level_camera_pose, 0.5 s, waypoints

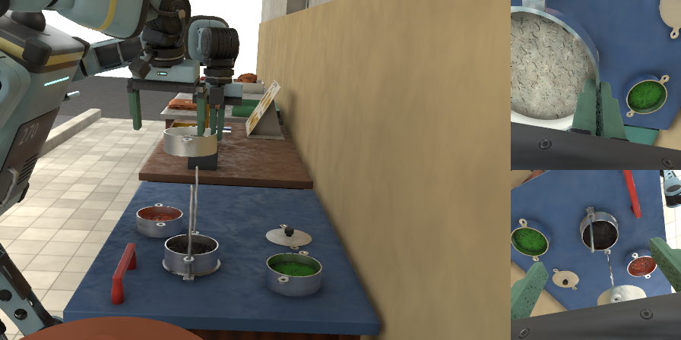R -149 176 963, 3 97 24, -99 0 13, 110. L -76 236 1208, 1 100 1, 100 -1 0, 3. Base. Camera 540, 2 25 97, 100 -6 0
R463544491503597524401500513110 L481559552501600501600499500003 B500500500

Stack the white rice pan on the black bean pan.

L486572535501600500600499503000
